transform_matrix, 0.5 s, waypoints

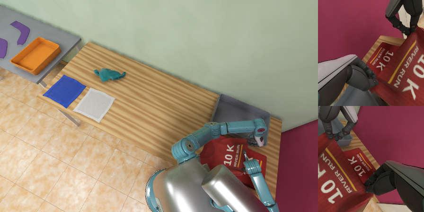R 443 -14 213, -11 8 -99, 82 -56 -14, 0, tips 11 37 125, 22 48 125, 4 52 126. L 587 113 214, -7 12 -99, -46 88 14, 0, tips 17 -36 124, 21 -51 126, 7 -50 125. Base. Camera -190 176 1296, 24 37 -90, 91 -41 8
right matrix: 0.564 0.818 -0.110 0.443 0.826 -0.558 0.079 -0.014 0.003 -0.136 -0.991 0.213; gripper: 0.000; thumb: 0.011 0.037 0.125; index: 0.022 0.048 0.125; middle: 0.004 0.052 0.126
left matrix: -0.884 -0.462 -0.069 0.587 -0.467 0.876 0.122 0.113 0.004 0.140 -0.990 0.214; gripper: 0.000; thumb: 0.017 -0.036 0.124; index: 0.021 -0.051 0.126; middle: 0.007 -0.050 0.125
base: 0.000 0.000 0.000

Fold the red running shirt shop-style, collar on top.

right matrix: 0.564 0.818 -0.111 0.444 0.826 -0.559 0.078 -0.014 0.001 -0.136 -0.991 0.160; thumb: 0.018 0.070 0.110; index: 0.018 0.028 0.115; middle: 0.005 0.041 0.120
left matrix: -0.885 -0.461 -0.069 0.588 -0.466 0.876 0.122 0.113 0.005 0.140 -0.990 0.159; thumb: 0.018 -0.064 0.112; index: 0.019 -0.032 0.117; middle: 0.005 -0.041 0.120
